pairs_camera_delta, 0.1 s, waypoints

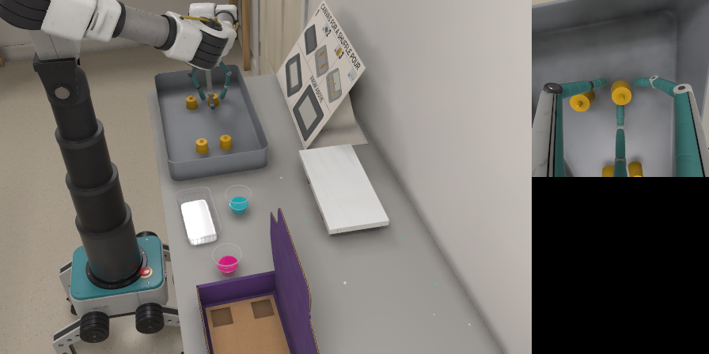R -171 -249 1793, 3 70 71, 90 29 -33, 53, tips 0 -33 199, 28 16 199, -29 17 199. Base. Camera 1044, 0 -74 -67

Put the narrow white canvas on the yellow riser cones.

position x=+0 y=-50 z=-46 grip=+1 thumb thumb_x=+0 thumb_y=+0 thumb_z=+0 index index_x=+0 index_y=+0 index_z=+0 middle middle_x=+0 middle_y=+0 middle_z=+0 | base forward=+0 left=+0 turn_left=+0.0
